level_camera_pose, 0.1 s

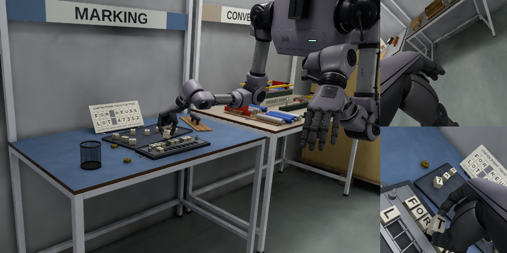R -79 422 1463, 0 100 -1, -92 0 39, 13, tips 15 27 124, 22 65 125, 5 45 63, -12 43 56, -28 40 51. L 323 240 837, 0 100 -1, 53 1 85, 96, tips 15 12 123, 26 -105 124, 5 -106 125, -16 -106 122, -40 -102 103. Base. Camera 501, 1 26 97, 100 -5 0
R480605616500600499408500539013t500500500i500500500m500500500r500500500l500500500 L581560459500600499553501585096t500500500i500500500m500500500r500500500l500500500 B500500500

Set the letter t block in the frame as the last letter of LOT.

R483608608500600501429499570000t503513497i499488496 L581560459500600500553501585096
